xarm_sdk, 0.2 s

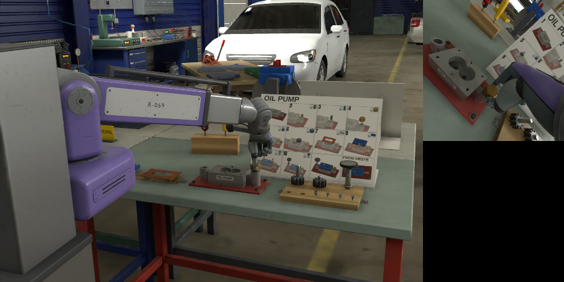R 634 -266 78, 0 0 -100, 98 19 0, 6, tips 15 30 123, 16 70 123, 7 32 70, -8 28 64, -17 31 57. Base. Camera -775 -639 563, 90 34 -27, 34 -94 -3
arm.set_servo_cartesian([633.8, -266.4, 77.8, -180.0, -0.2, 100.7])
arm.set_gripper_position(51)
arm.move_thumb(14.5, 30.3, 122.8)
arm.move_index(15.7, 69.6, 123.1)
arm.move_middle(6.7, 32.2, 70.2)
arm.move_ring(-7.9, 28.3, 64.4)
arm.move_little(-17.3, 31.3, 56.9)
base.move(0.0, 0.0, 0.0)

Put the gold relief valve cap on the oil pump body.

arm.set_servo_cartesian([634.2, -266.5, 78.2, -179.9, -0.3, 107.5])
arm.set_gripper_position(0)
arm.move_thumb(17.5, 53.0, 114.0)
arm.move_index(18.2, 49.9, 118.9)
arm.move_middle(6.7, 32.1, 69.9)
arm.move_ring(-8.0, 28.4, 63.2)
arm.move_little(-16.9, 31.3, 57.5)
base.move(0.1, 0.0, 0.0)
